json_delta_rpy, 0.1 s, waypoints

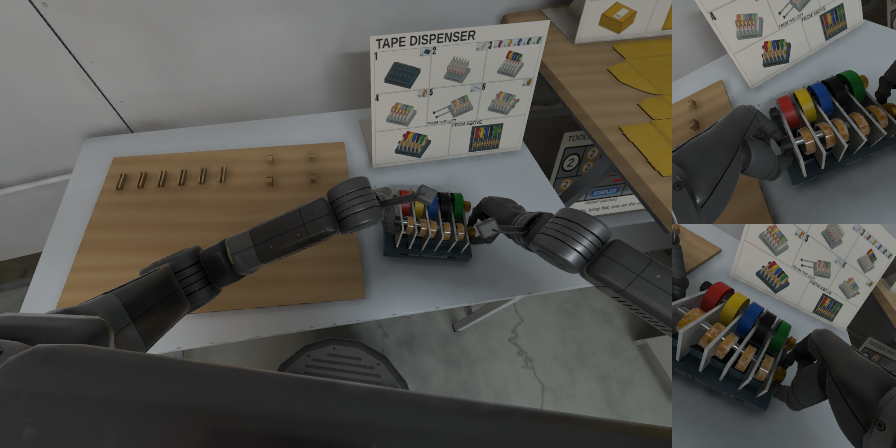R 414 -242 63, 3 14 -99, 100 5 4, 10, tips 16 29 124, 15 64 126, 7 45 63, -10 43 56, -22 42 51. L 407 -70 64, -11 -38 -92, -99 -5 14, 0, tips 15 -42 122, 18 -52 124, 7 -45 63, -10 -43 55, -22 -42 51. Base. Head 7 58. Camera 78 7 622, 50 7 -87, 12 -99 -1

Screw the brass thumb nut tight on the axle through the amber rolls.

{"right": {"position": {"x": -1.1, "y": -0.2, "z": 1.5}, "grip": 0.16, "thumb": {"thumb_x": 0.0, "thumb_y": -4.2, "thumb_z": 0.1}, "index": {"index_x": -0.2, "index_y": 3.3, "index_z": 0.3}, "middle": {"middle_x": -0.1, "middle_y": -0.5, "middle_z": 0.4}, "ring": {"ring_x": -0.4, "ring_y": -0.4, "ring_z": 0.1}, "little": {"little_x": 0.5, "little_y": -0.2, "little_z": 0.1}}, "left": {"position": {"x": -0.4, "y": -0.6, "z": 0.6}, "rotation": {"roll": -0.1, "pitch": 0.3, "yaw": -0.1}, "thumb": {"thumb_x": -0.5, "thumb_y": 4.4, "thumb_z": 0.2}, "index": {"index_x": -1.9, "index_y": -3.9, "index_z": -0.5}, "middle": {"middle_x": 0.0, "middle_y": 0.0, "middle_z": 0.1}, "ring": {"ring_x": -0.1, "ring_y": 0.1, "ring_z": -0.3}, "little": {"little_x": 0.7, "little_y": 0.0, "little_z": 0.1}}, "base": {"forward": -0.1, "left": 0.4, "turn_left": 0.0}, "head": {"pan": -0.2, "tilt": 0.0}}
